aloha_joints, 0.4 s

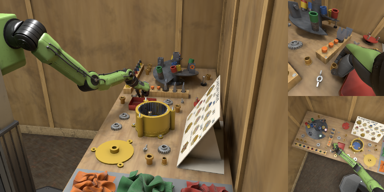R joints 29 23 52 -46 65, 638 -431 27, 32 18 -93, 47 -88 -1, 12, tips 15 28 124, 15 66 126, 7 44 70, -10 40 63. Torso joints 760. Base. Camera -825 -1001 782, 84 32 -44, 35 -94 -2
[0.501, 0.403, 0.914, -0.796, 1.130, 0.12, 0.015, 0.028, 0.124, 0.015, 0.066, 0.126, 0.007, 0.044, 0.070, -0.010, 0.040, 0.063, 0.760, 0.000, 0.000, 0.000]

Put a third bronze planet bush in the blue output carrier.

[0.494, 0.406, 0.922, -0.798, 1.133, 0.13, 0.015, 0.028, 0.124, 0.015, 0.066, 0.126, 0.006, 0.044, 0.074, -0.010, 0.040, 0.066, 0.760, 0.000, 0.000, 0.000]
